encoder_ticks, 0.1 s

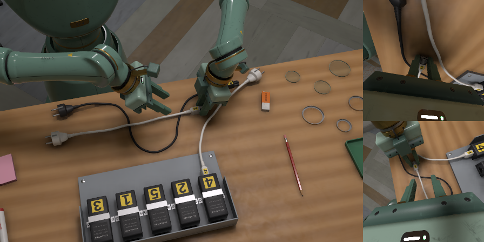R joints 91 11 -81 78 -114 62 -26, 590 105 901, 20 62 -76, 96 -30 0, 38. L joints 73 36 -57 78 112 -111 -27, 589 217 814, -2 -25 -97, 99 -12 1, 20. Torso joints 232. Camera 1150 -121 1768, -48 24 -84, 41 91 2
3078,2178,1122,2940,748,2757,1755,38,2879,2454,1394,2932,3324,788,1741,20,232

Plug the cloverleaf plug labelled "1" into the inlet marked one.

3074,2170,1120,2929,747,2752,1753,38,2901,2448,1382,2935,3336,760,1751,0,232
